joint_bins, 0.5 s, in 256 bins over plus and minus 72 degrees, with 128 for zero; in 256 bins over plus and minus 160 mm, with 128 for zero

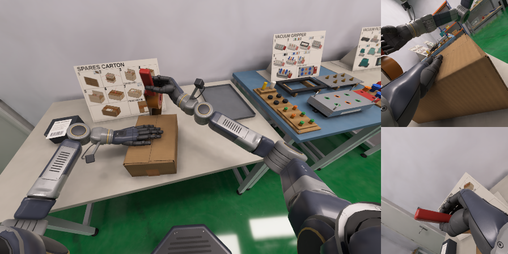R joints 20 61 -73 82 131 4 21, 594 127 1057, 2 98 20, 100 -4 7, 16, tips 6 26 124, 20 55 123, 4 60 125, -13 64 122, -29 68 110. L joints 67 50 -72 83 109 -77 -73, 472 183 811, 10 -45 -89, -18 87 -46, 28, tips 50 -106 74, 27 -144 97, 4 -153 102, -17 -145 98, -40 -123 85. Torso joints 458. Base. Head -3 47. Camera 113 -4 1319, 68 -4 -73, -5 -100 0

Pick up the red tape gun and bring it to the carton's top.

115 96 167 133 109 104 90 3 131 129 127 128 128 128 128 128 128 128 130 128 128 128 128 128 128 128 128 128 128 128 64 128 128 128 128 128 128 129 129 128 128 128 128 128 128 128 129 128 128 128 128 128
